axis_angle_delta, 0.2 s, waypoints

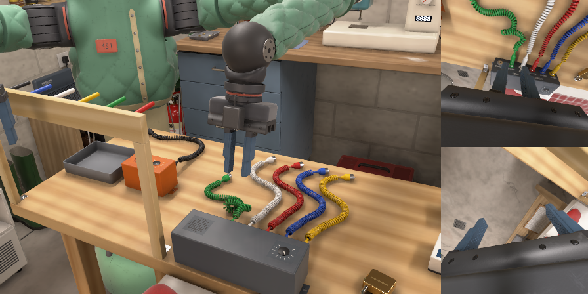R 843 -237 226, 0 0 -100, 0 100 0, 110. L 885 186 123, 20 -18 -96, 66 75 0, 24. Camera 1495 35 502, -86 17 -47, 22 97 -5

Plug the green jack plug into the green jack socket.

done
